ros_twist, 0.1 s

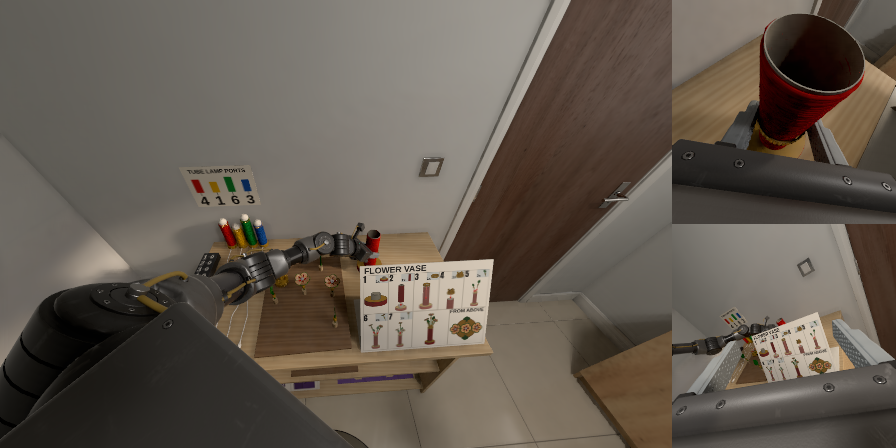R 500 -427 453, 53 85 -7, 79 -52 -33, 110. L 726 262 113, 73 -30 -62, -38 -93 -1, 57. Base. Head 33 41. Camera 121 45 809, 63 41 -66, 54 -84 0

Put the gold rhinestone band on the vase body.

right_twist: {linear: {x: 0.000, y: 0.000, z: 0.000}, angular: {x: 0.00, y: 0.00, z: 0.00}}
right_gripper: {position: 0.110}
left_twist: {linear: {x: -0.001, y: -0.001, z: -0.129}, angular: {x: 0.00, y: 0.00, z: 0.00}}
left_gripper: {position: 0.047}
cmd_vel: {linear: {x: 0.000, y: 0.000}, angular: {z: 0.00}}
head: {pan: 0.00, tilt: 0.00}
